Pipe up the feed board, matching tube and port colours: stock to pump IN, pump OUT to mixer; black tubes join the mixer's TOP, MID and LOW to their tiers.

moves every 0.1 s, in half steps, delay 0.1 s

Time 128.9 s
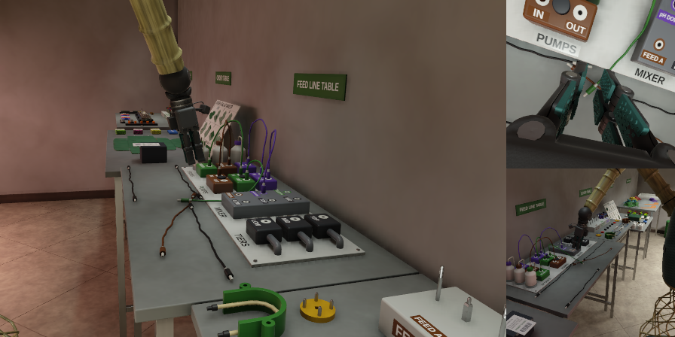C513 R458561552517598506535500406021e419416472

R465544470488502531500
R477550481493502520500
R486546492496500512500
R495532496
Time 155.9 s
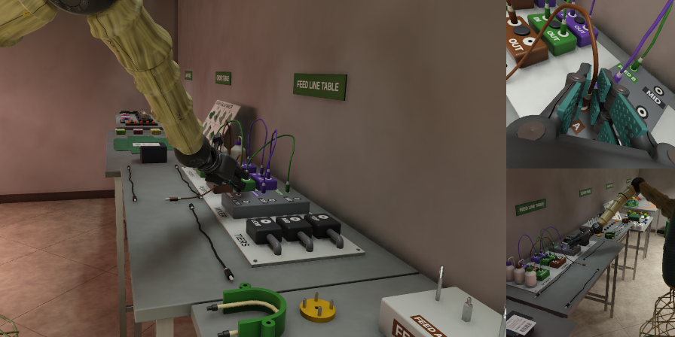C513 R494572534546549574585500447011e440467402

R497518500
R497528500498500503500
R497536498496500505500
R497540498
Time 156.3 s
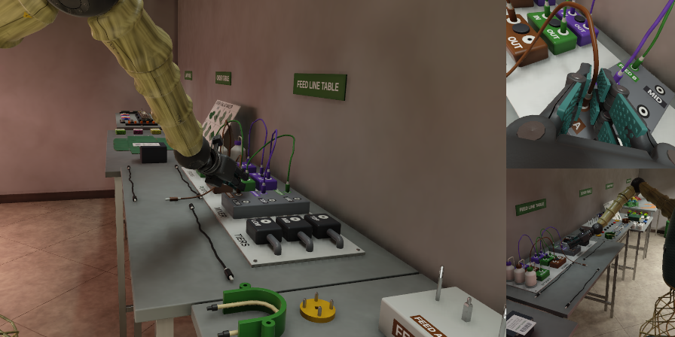C513 R494573534546548574585500447011e441468403

R495544496
hold
R498528499
R498508499496498505500
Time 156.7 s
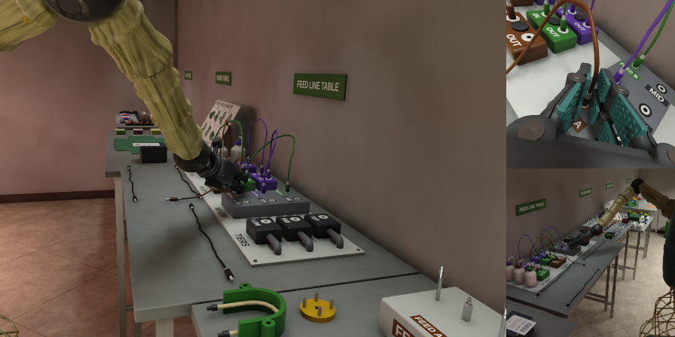C513 R494574534547548574585500447011e441469403

R499500502499500502500
R500496500500500500500
R499494502
hold
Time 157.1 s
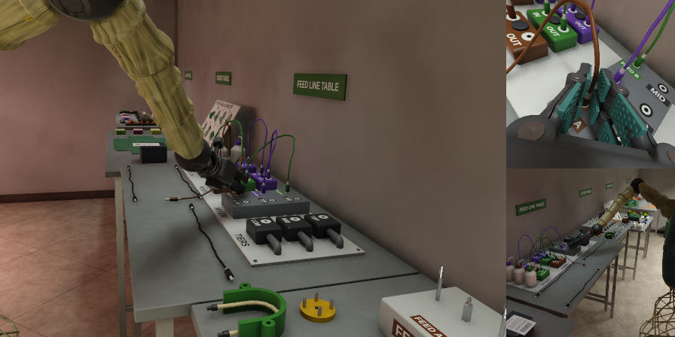C513 R494574534546549574585500447011e441468403

hold
R497498500
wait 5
R499498502
hold
R499498502500500500510
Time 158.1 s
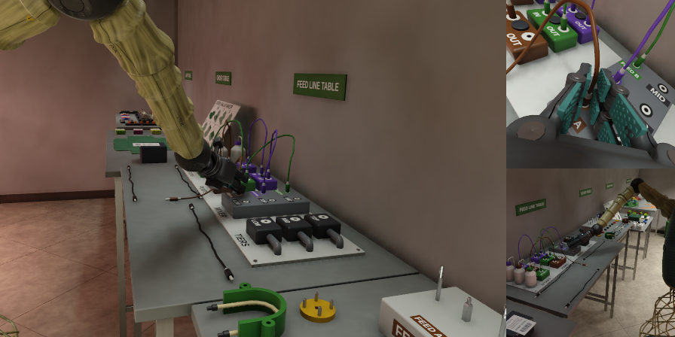C513 R494574534546549574585500447011e441468403

R499498502500500500509
hold
hold
hold
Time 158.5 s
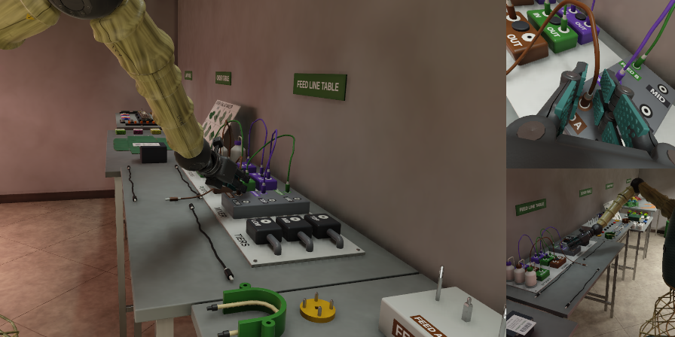C513 R494574534546549574585500447020e441468403

Re500488510
Re501476523
Re502470528
R499500502e501466530
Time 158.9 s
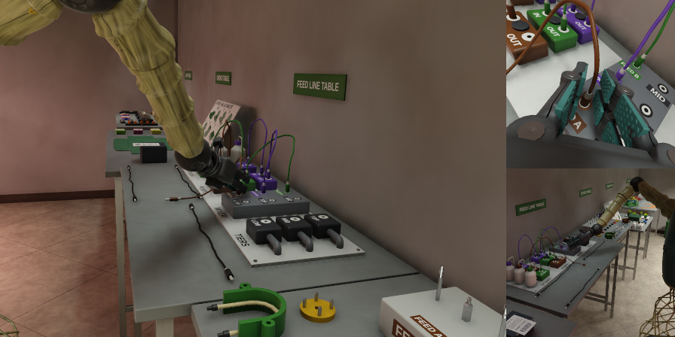C513 R494574534546549574585500447020e441464407

Re501470536
Re500468534
Re499466539
Re499468539
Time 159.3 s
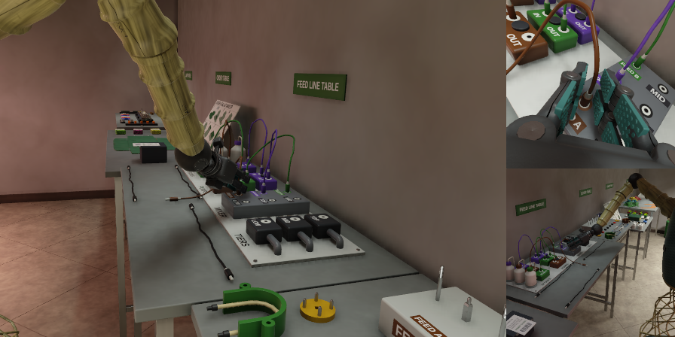C513 R494574534546549574585500447020e441457414

Re498466543
Re498464548
Re496466549
Re497466552
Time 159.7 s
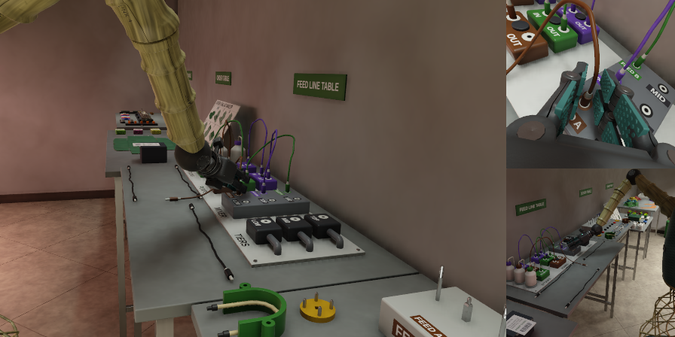C513 R494574534546549574585500447020e441450423

Re495466555
Re494466560
Re493468561
R498500499e492468566
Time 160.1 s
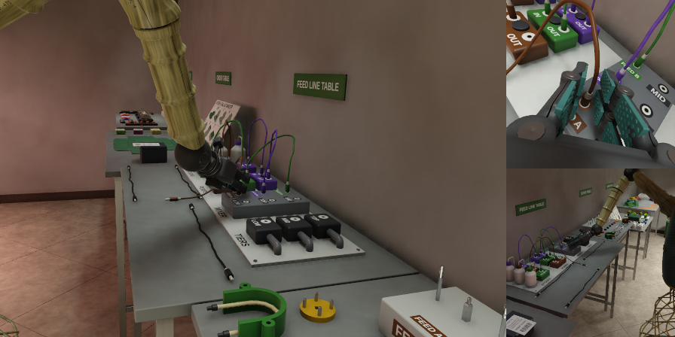C513 R494574534546549574585500448020e439442436

R496496495e490472547
R491486486e487476511
R480474470500502500500
R464462454497504500500
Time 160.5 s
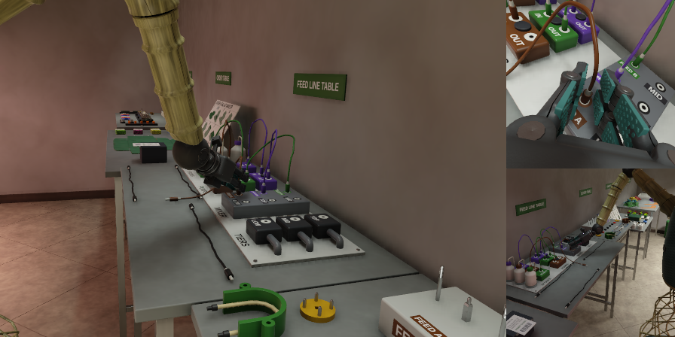C513 R492571531546549574585500447020e436436439

R452458460491508506500
R446468486482514512500
R450482511477518515500
R456494527475520517500
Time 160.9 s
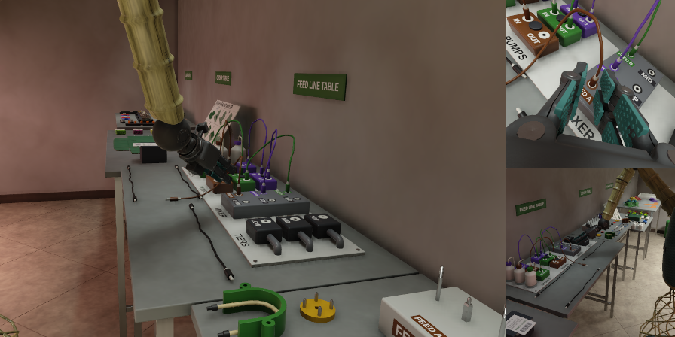C513 R481564527549560564580500439020e425420449

R462500532476522520500
R465504534478522521500
R464504536479522522500
R466504537479520522500
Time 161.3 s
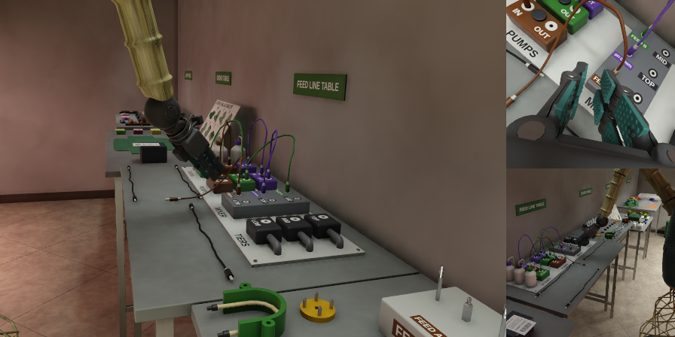C513 R473565534547576545568500427020e411409477

R467504535479520522500
R467504533482520522500
R467504533484520523500
R467504533482520524500
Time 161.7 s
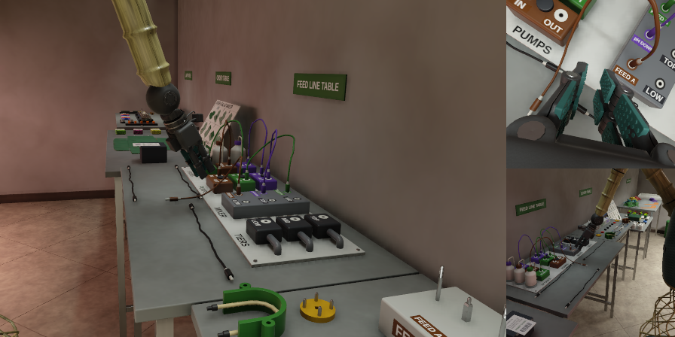C513 R466566541539588526556500417020e399406497

R467508533484522525500
R467508533487522525500
R468514531487520525500
R467522528488520526500e501522536
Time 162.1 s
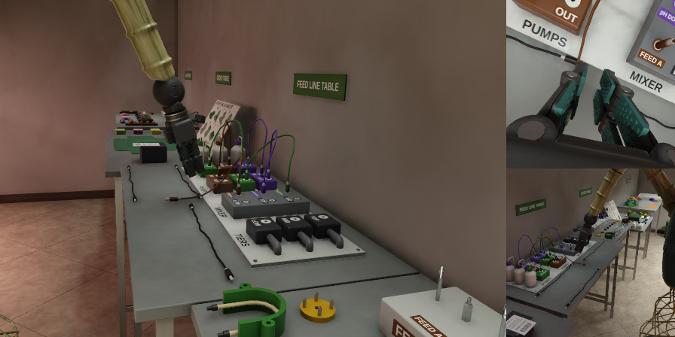C513 R458568548524596511542500409020e392408511

R472532524491516523500
R482542514494510515500
R490540507497506508500
R495528504
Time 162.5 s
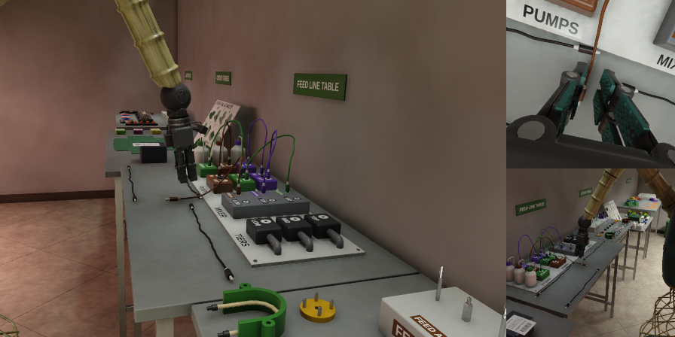C513 R454576552513599504533499406020e395414516

R499514502
hold
hold
hold
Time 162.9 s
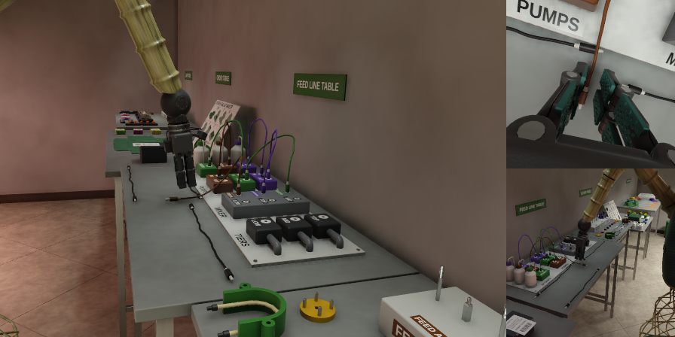C513 R454578552513599504533499406020e396416517

R494512498499502509500
R486528495494502518500
R487538493494502518500
R491540496495502514500
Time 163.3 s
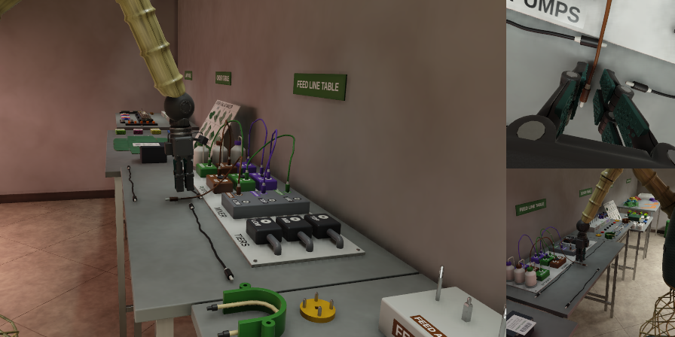C513 R452583551503600501532500405020e402420516

R494532498
R497524498
R500516500
R500510500
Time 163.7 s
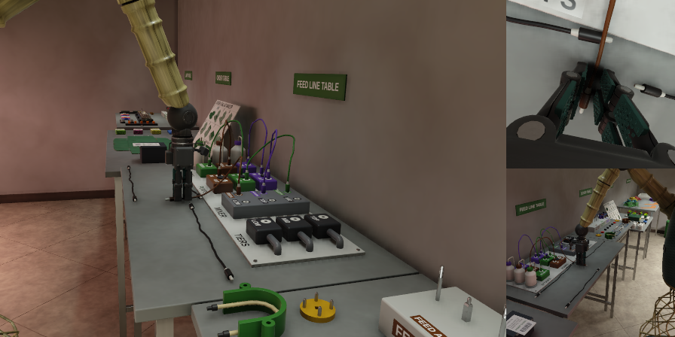C513 R451589551500600499531499405020e406424518

R500504500
R500502500500500500490
hold
hold
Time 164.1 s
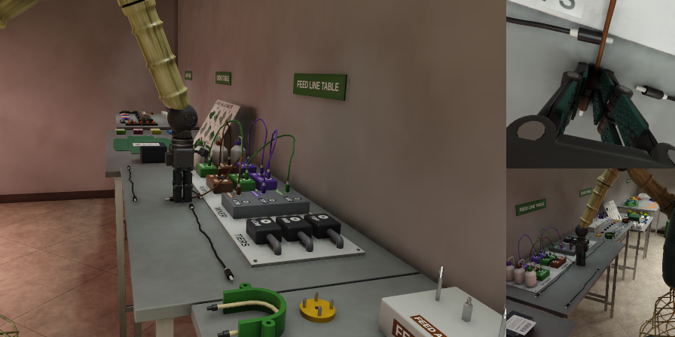C513 R451589551500600499531499405012e406425518

hold
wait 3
Re489502515
Re478502526
Re476504530
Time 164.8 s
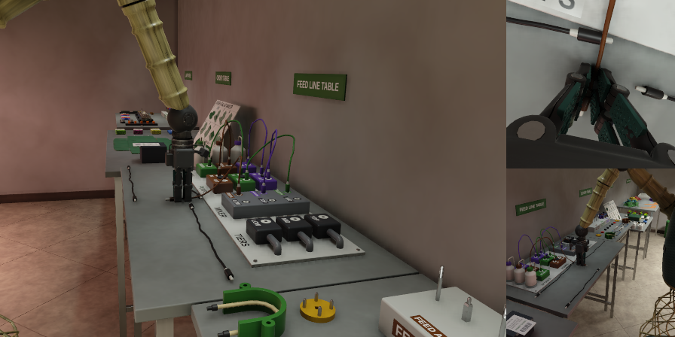C513 R451589551500600500531500405012e404425521

Re476504530
R500496500e478500524
R500484500e481490509
R505464504502500494500e475476497
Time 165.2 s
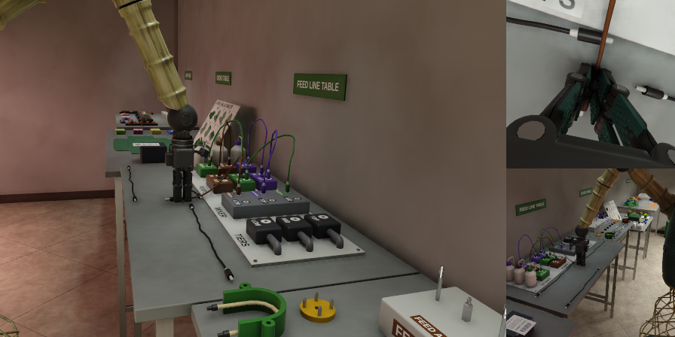C513 R451589551500600500531500405012e399424525

R515444511506500485500e460460493
R524436518508498476500
R531442522509498470500
R531454525511498468500
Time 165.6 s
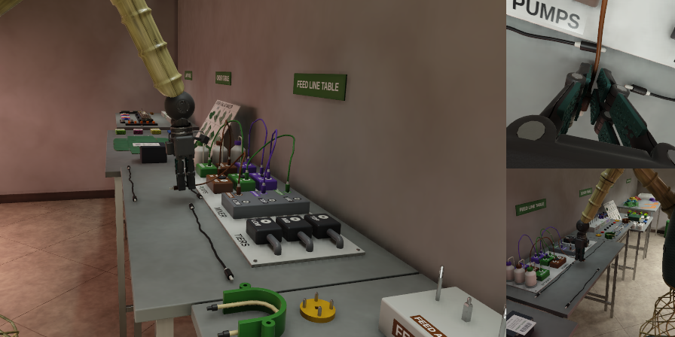C513 R455577554514599504532500405012e390416524

R534458525512498467500
R534458525513498465500
R531460525512498467500
R533462526512498467500
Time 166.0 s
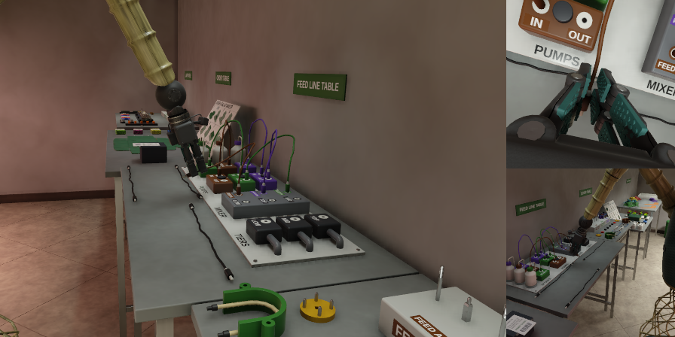C513 R463568559538592514534500406012e382412526

R536466526513498465500e481498509
R534472525512498467500e496504505
R534478525512498467500e506510509
R537484527513498465500e517516510
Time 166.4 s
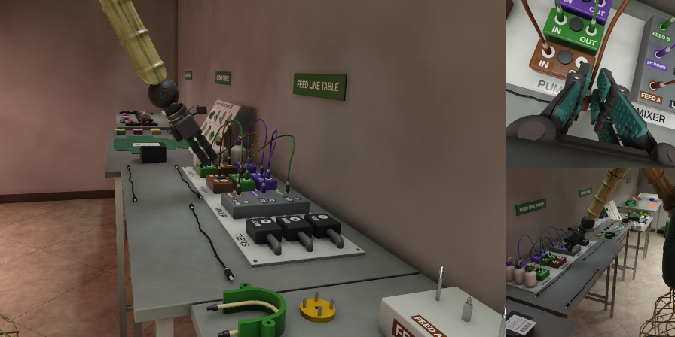C513 R471560565559578522535500406012e380412527

R539492528513498465500e536526504
R542502528513498465500e556534498
R540518527512498467500e572548496
R532530523511498471500e572554500
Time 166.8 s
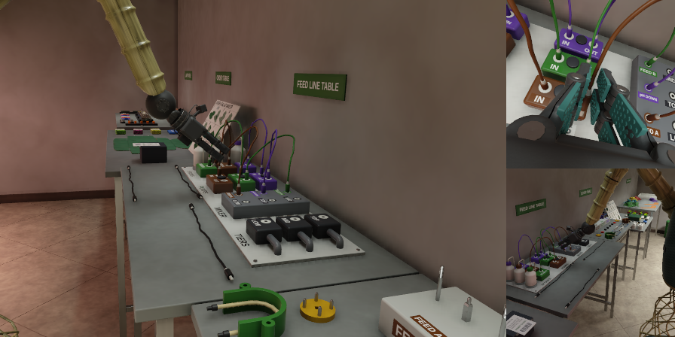C513 R479559571576557530537500407012e391420528

R519538514510498480500
R510536507507498487500
R503526502
R500514500
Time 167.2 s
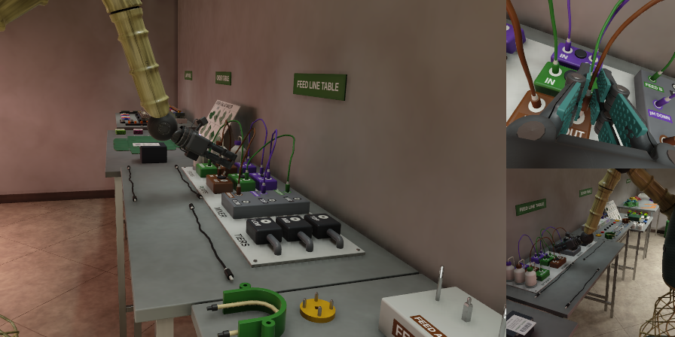C513 R483567574583545534538500407012e399429530

hold
hold
hold
R502504504
R504508508
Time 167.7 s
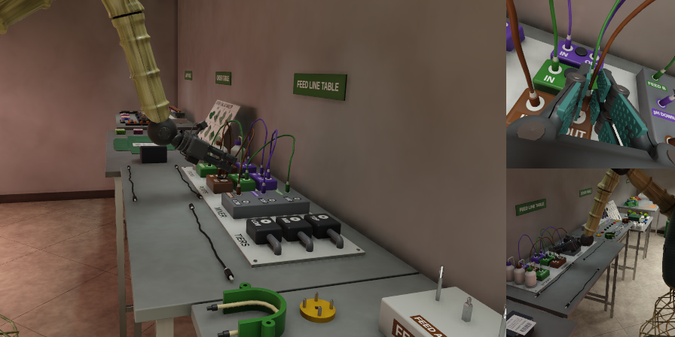C513 R483568574583545534538500407012e400430530

R501512506498500499500
R497512500
R494510498
R494510498
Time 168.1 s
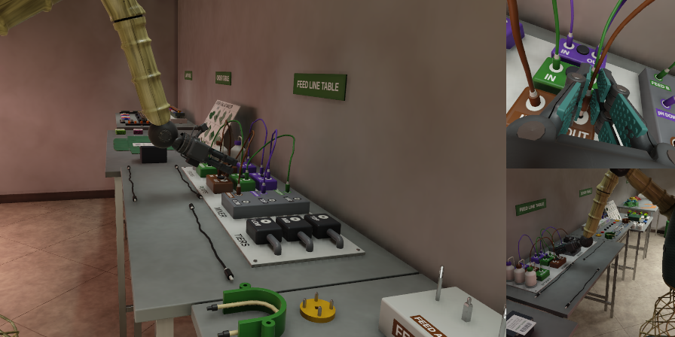C513 R484570575583545534538499407012e400432532

R492506497500500503500
R488506496498500506500
R486504495498500506500
R486504495497500508500
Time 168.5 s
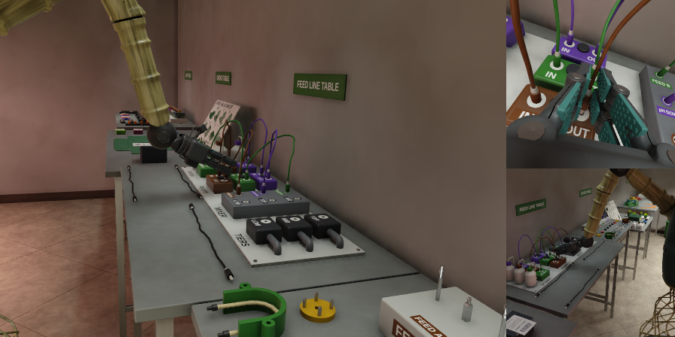C513 R482571575582546534538500407012e400431531

R486506495
R488506496
R494506498
R500504500
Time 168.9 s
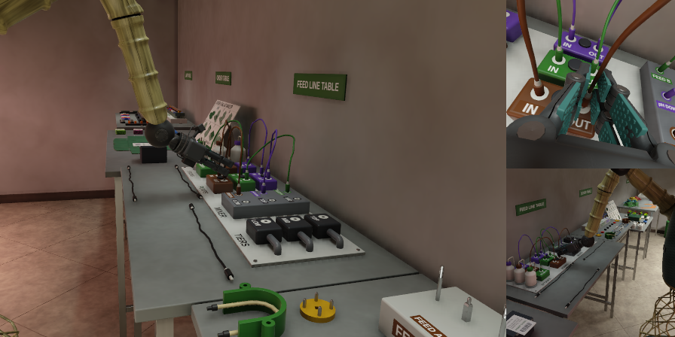C513 R480571574581548533538500407012e399430531

hold
hold
hold
hold
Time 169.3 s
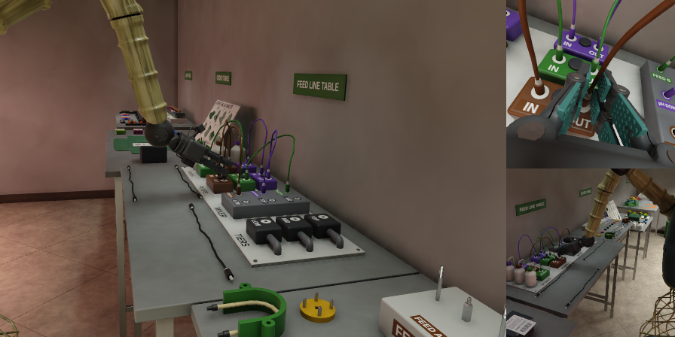C513 R480571574581548533538500407012e399430531

hold
R500504500499500502494
R500504500499500502494
R500504500500500500494
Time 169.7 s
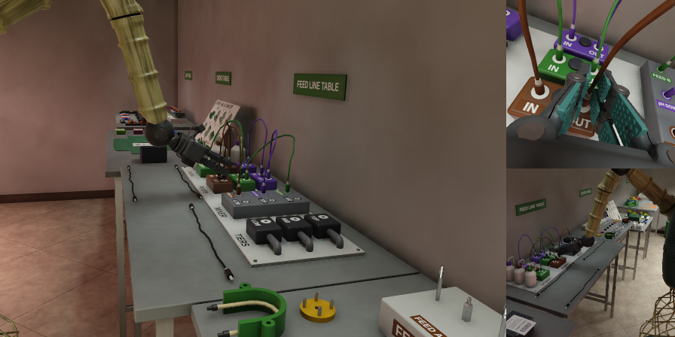C513 R480571574581549533538499407012e399430531

hold
R500506500
R500516500499500504500
R500528500
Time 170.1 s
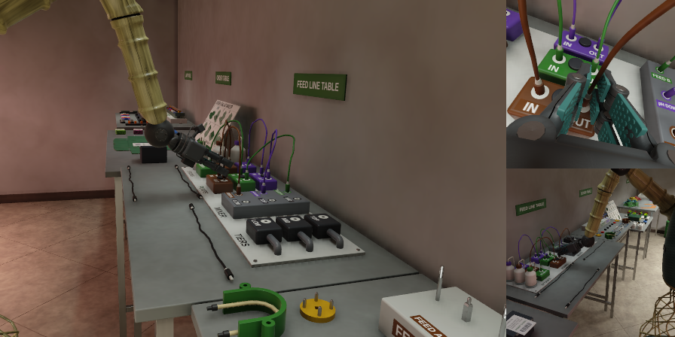C513 R480572574581549533538500407011e400431531

R498532499498500503500
R498538499496500505500
R498538499
R497532498
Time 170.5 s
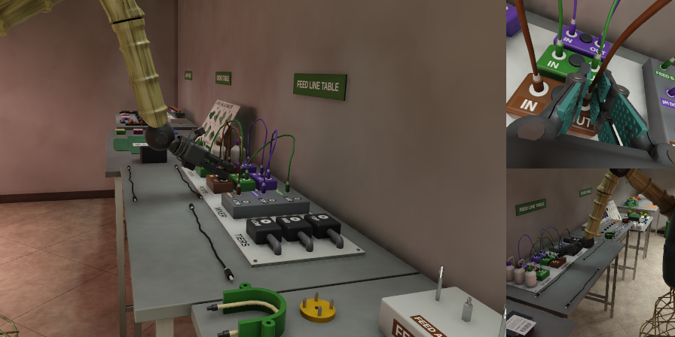C513 R481574574581548533538499407011e401432532

R497520498499500504500
R498508499
R500500500499500502500
R500496500
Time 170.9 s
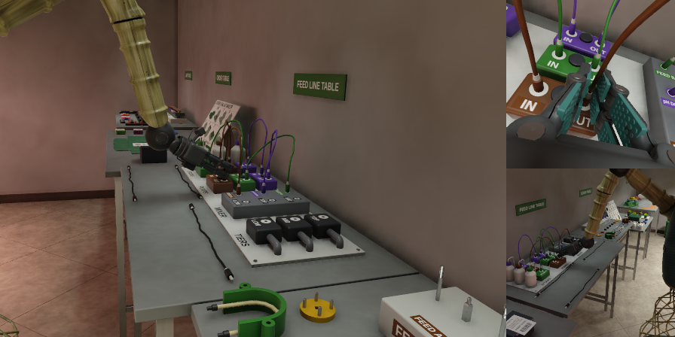C513 R481574574581549533538500407011e400432531

hold
hold
R500494500501500498500
hold
hold
R498498499500500500500
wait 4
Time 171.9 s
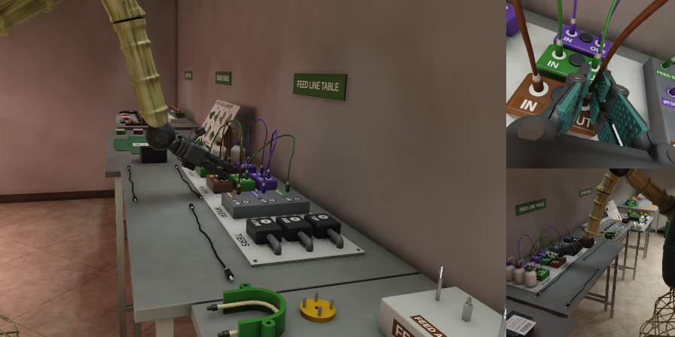C513 R481574574581549533538500407011e401432531

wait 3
R500498500500500500510
R500498500500500500509
hold
hold
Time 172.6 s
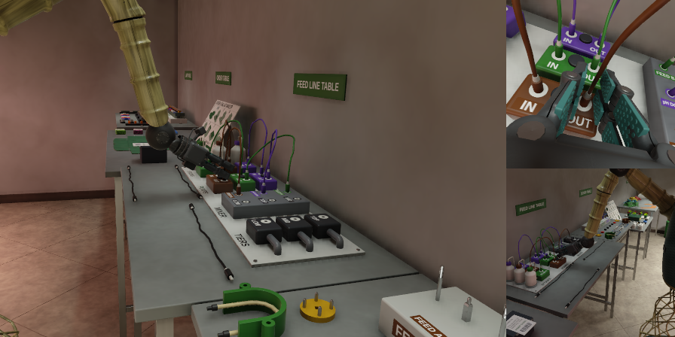C513 R481574574581549533538500407020e401432531

R496500499
R485490494
R471478486e503474472
R452464475e505456449
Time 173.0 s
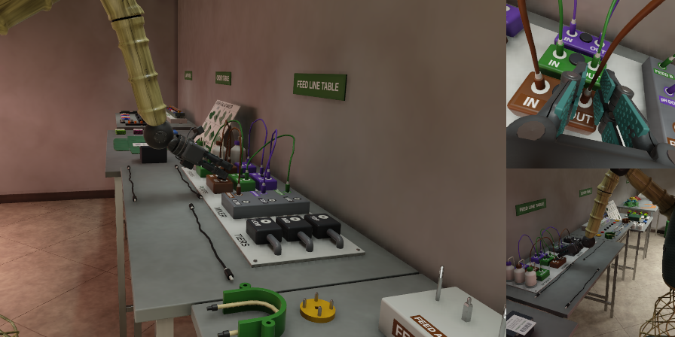C513 R477571572581549533538500407020e400429529

R444458457499494502500e495444442
R460466436496484509500e510442418
R481476420492478514500e536446383
R505492412490472517500e556462358
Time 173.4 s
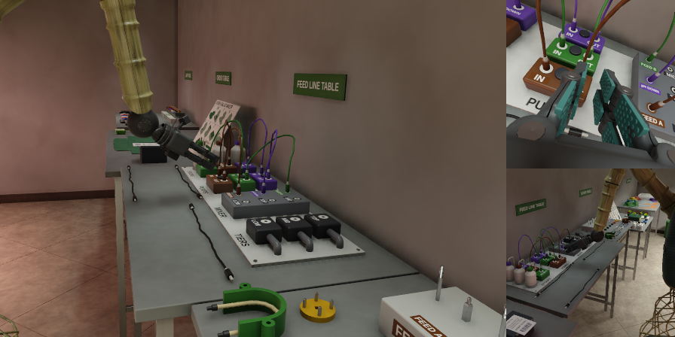C513 R469564559574554539547499411020e403417511

R518502410490470520500e564474344
R521504414489470519500e561484341
R521504414487468518500e551492337
R521504414485470517500e541500337
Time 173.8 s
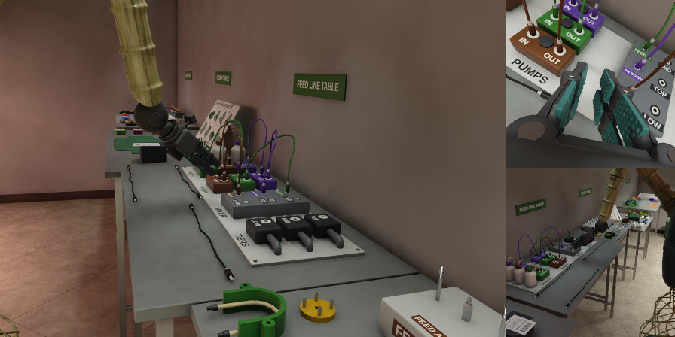C513 R473564540556567548566500425020e415413477

R521506414484470515500e532510336
R519504415484470515500e523518342
R519504415484470515500e518526342
R518504417483470513500
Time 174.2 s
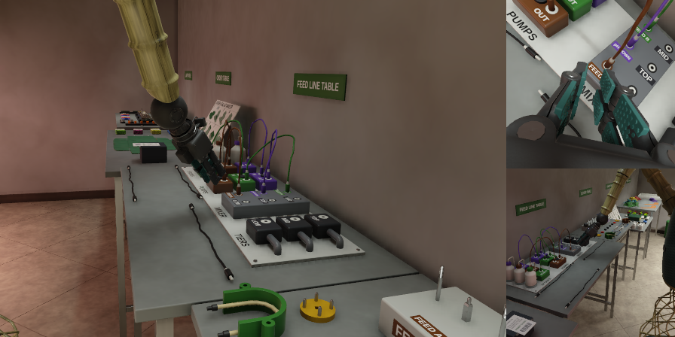C513 R477566521536579550581500441020e421417441

R518506417483470510500
R517506416480470510500
R517504419480470510500
R516504420481470509500
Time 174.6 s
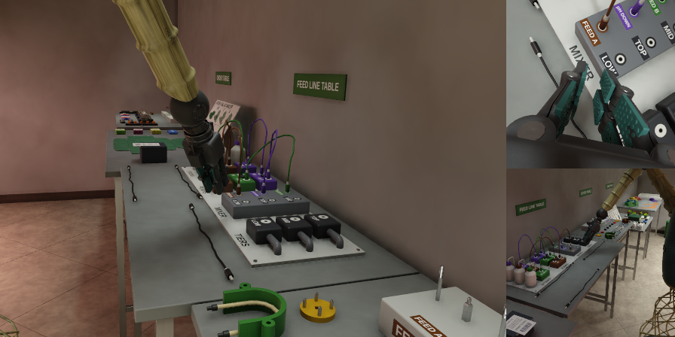C513 R481567501519588544592500461020e422427412

R515506417481472506500
R515506417479472505500
R514504419478470504500
R513504418478470504500
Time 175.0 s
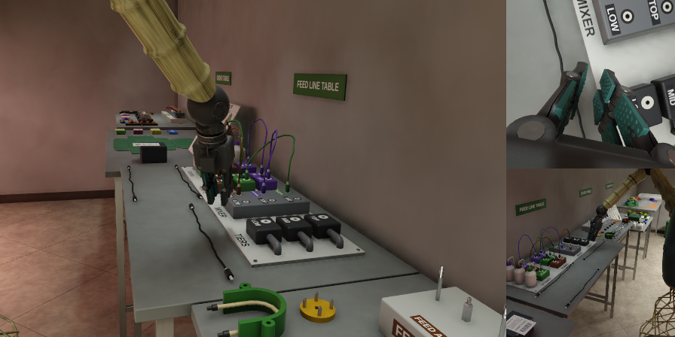C513 R484569482506594533599500483020e420435396

R513506418479472502500
R512506415477472501500
R513506413477470498500
R512506415477470498500
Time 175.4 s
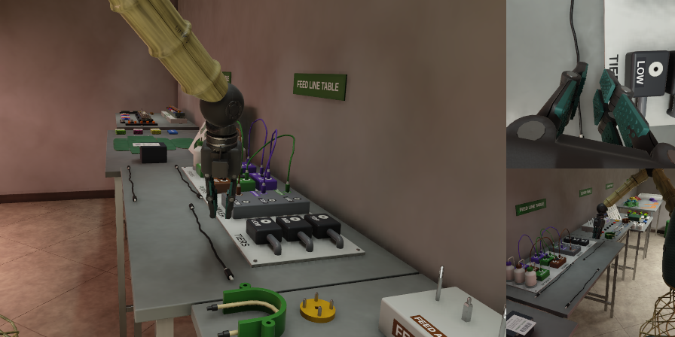C513 R487570463499598518600500505020e418436391

R512508415478470496500
R513516418479472495500
R510528425481476496500
R505538452487484498500
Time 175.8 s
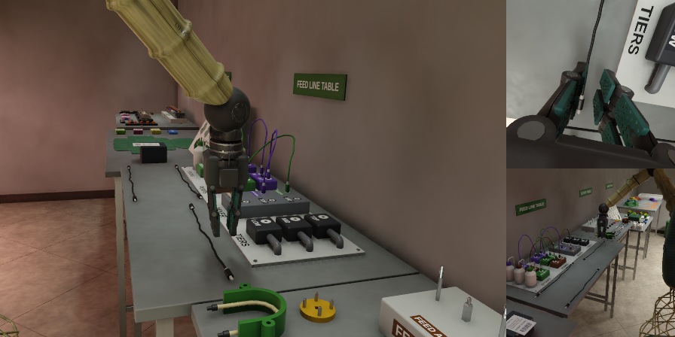C513 R489575444499600503596500526020e417436390

R504542478492492497500
R502532494497496498500e516512509
R500518500e509510501
Re503504502
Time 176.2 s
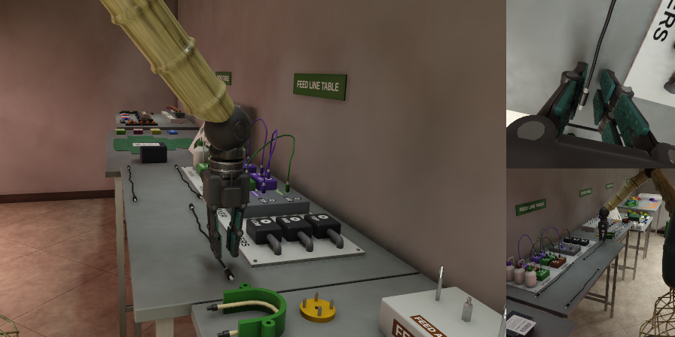C513 R490582441500600500595500531020e420439392

hold
hold
hold
hold
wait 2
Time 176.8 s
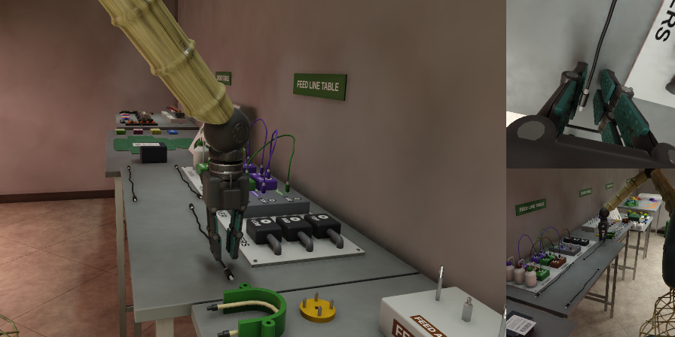C513 R490582441500600500595500530020e420439392

R500498503
hold
R499498502
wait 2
R500502493
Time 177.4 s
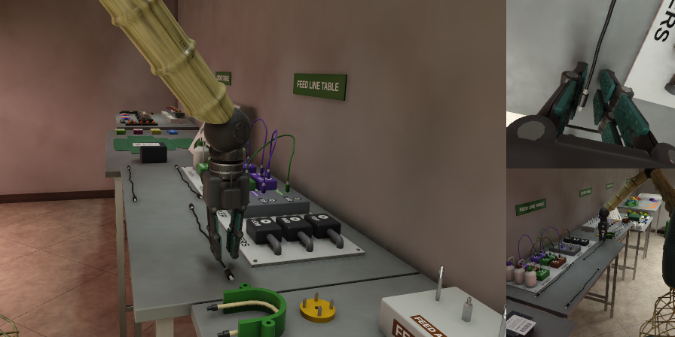C513 R490582441500600500595500530020e420439392

R504508481
R504516481
R504524488
R501524496
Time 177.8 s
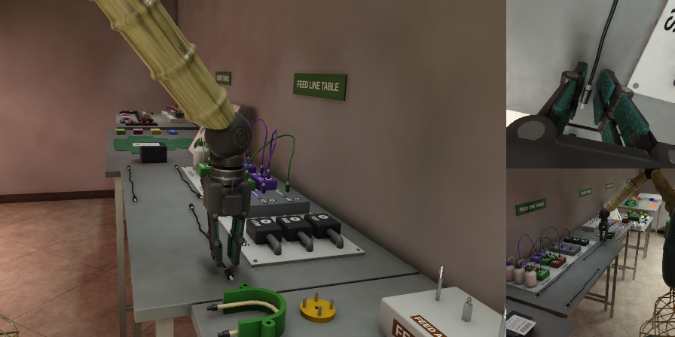C513 R491585437500600500595500531020e421441391

R500520500
R500514500
R500508500
R497504500
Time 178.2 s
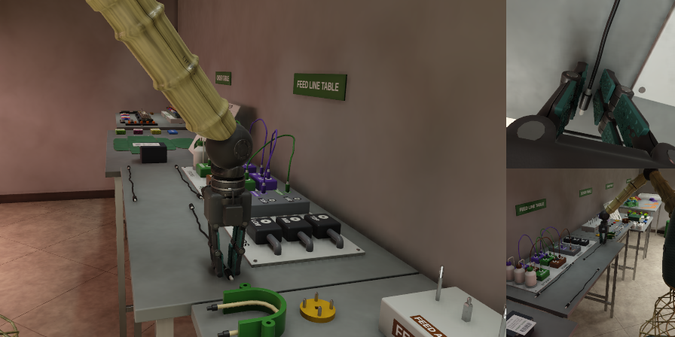C513 R491589437500600500595500531020e423443391

R497502500500500500491
hold
hold
R499500502500500500497
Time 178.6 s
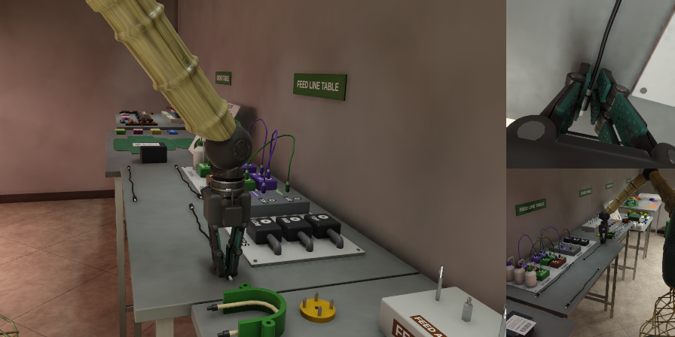C513 R491589437500600500595500531012e423443392

hold
hold
R500500500500500500496
R500500500500500500509
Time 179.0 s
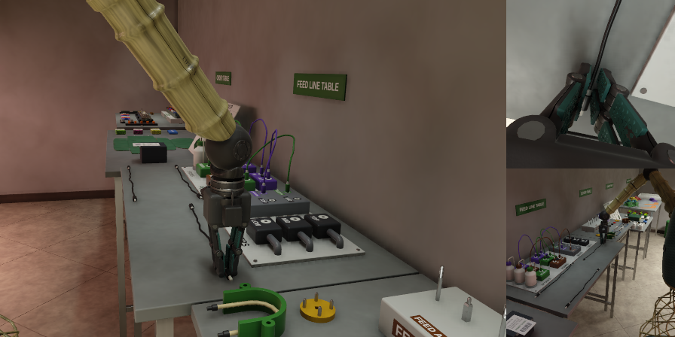C513 R491589437500600500595500531011e423443392

hold
hold
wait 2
R500486503e493498490
R502470504503502500500e485494484
